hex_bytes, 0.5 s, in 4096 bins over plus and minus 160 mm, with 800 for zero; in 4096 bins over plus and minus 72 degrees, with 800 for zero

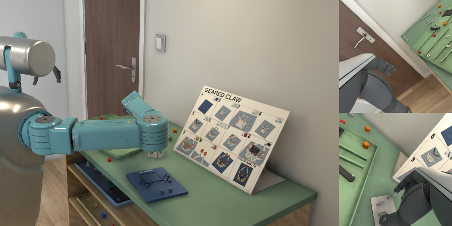R -29 536 1251, 1 100 -1, 90 0 44, 37, tips 15 11 125, 14 83 126, 6 44 74. L -573 369 1592, 0 100 0, -77 0 -64, 96, tips 15 12 123, 21 -106 124, 4 -106 125. Base. Camera 574, 1 30 95, 100 -5 0

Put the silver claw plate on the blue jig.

806801862800800800A5A7FE8268008007D7800800800800800800800800800800000800800800800800800800800800800800800
